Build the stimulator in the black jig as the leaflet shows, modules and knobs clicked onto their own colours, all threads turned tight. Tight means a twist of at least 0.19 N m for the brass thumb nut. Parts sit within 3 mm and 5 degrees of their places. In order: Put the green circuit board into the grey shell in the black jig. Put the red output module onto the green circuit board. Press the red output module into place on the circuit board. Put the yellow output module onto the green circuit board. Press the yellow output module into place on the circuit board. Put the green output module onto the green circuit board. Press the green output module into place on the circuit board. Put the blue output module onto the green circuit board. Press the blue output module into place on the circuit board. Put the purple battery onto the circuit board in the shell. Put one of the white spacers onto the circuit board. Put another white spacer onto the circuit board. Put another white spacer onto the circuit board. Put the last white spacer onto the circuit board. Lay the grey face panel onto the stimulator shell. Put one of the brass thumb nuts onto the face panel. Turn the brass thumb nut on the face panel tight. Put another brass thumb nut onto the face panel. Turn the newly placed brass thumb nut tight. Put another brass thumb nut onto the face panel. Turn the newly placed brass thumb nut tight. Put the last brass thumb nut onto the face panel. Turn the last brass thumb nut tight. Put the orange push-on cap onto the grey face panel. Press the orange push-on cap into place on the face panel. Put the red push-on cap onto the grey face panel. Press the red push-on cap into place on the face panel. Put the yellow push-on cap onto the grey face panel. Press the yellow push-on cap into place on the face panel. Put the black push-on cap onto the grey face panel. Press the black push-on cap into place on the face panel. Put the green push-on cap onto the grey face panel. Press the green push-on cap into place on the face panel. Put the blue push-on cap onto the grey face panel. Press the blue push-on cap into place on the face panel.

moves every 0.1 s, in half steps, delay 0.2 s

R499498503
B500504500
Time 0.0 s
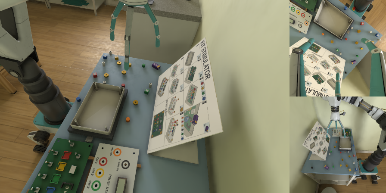C552 R496572359500600500514500599175t500404700i583548700m417548700e442515290

B501516498
B503532496
B504546495
B505554495
B505557494
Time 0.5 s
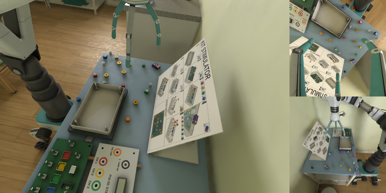C552 R498573368500600501515499599175t500404700i583548700m417548700e445515302

R497496504 B505555494
B504547495
B503535496
B502521498
hold
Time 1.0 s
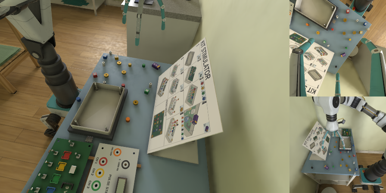C552 R504572396500600499517501599175t500404700i583548700m417548700e448515326

hold
hold
hold
hold
hold
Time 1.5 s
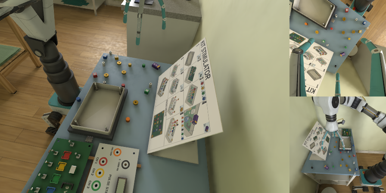C552 R504572394500600501517499599175t500404700i583548700m417548700e448515326

hold
hold
hold
hold
E499499
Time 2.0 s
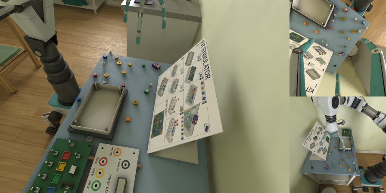C552 R504572396500600500517500599175t500404700i583548700m417548700e449515328

E497493
E495488
E496488
hold
hold
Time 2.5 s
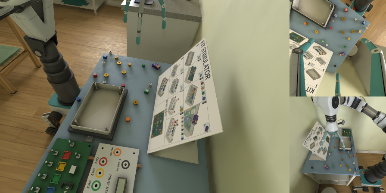C552 R504572395500600500517500599175t500404700i583548700m417548700e449515327

hold
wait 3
R501500497506502499500t500502500i498499500m502499500
R503504489517504498500t500508500i493496500m507496500
R509508475529506496500t500512500i490494500m510494500
R512514462542508494500t500511500i490494500m510494500
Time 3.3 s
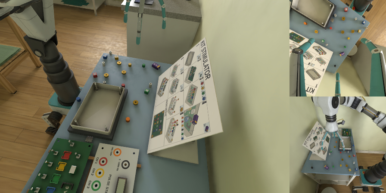C552 R505573395500600503518497598173t500407700i580546700m420546700e448516325

R516520449552510491500t500511500i491495500m509495500
R518526441560512489500t500511500i490495500m510495500
R518530432564514484500t500511500i491495500m509495500
R518534427566518479500t500511500i491494500m509494500
R517536425562520476500t500511500i491494500m509494500
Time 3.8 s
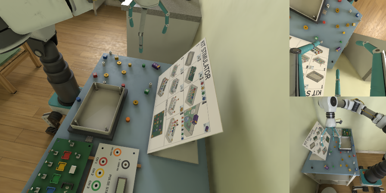C552 R509577387508592538523461589134t500427700i564537700m436537700e435532306

R514536425558522474500t500511500i490494500m510494500
R513536425554526474500t500511500i490495500m510495500
R513536425551528473500t500511500i490495500m510495500
R509534427545530474500t500511500i490494500m510494500
R507534428541532474500t500512500i490494500m510494500
